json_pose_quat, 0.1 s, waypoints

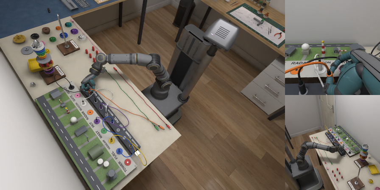R 579 -160 62, 31 64 -70, 92 -38 6, 2, tips 14 28 91, 18 47 93, 5 38 53. Base. Camera 805 411 987, -43 -33 -84, -75 65 13
{"arm": {"position": [0.579, -0.160, 0.062], "rotation": [0.193, -0.760, -0.521, -0.337], "gripper": 0.002, "thumb": [0.014, 0.028, 0.091], "index": [0.018, 0.047, 0.093], "middle": [0.005, 0.038, 0.053]}, "base": [0.000, 0.000, 0.000]}

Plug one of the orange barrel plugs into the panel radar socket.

{"arm": {"position": [0.577, -0.160, 0.062], "rotation": [0.237, -0.752, -0.498, -0.362], "gripper": 0.000, "thumb": [0.016, 0.037, 0.086], "index": [0.017, 0.037, 0.087]}}
